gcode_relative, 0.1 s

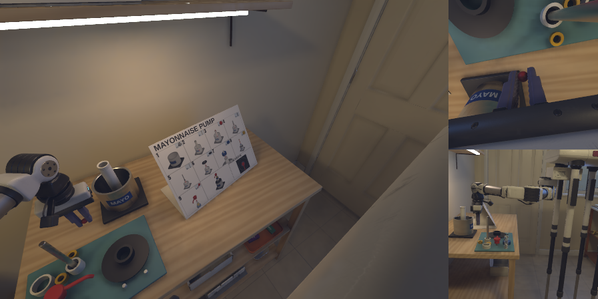R 716 134 119, 0 0 -100, -2 100 0, 15. Base. Camera 240 -49 641, 62 -44 -65, -58 -82 0

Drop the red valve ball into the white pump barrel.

G91 G1 X7.4 Y-7.6 Z22.1 A-0.1 B-0.2 C0.0 S10.8
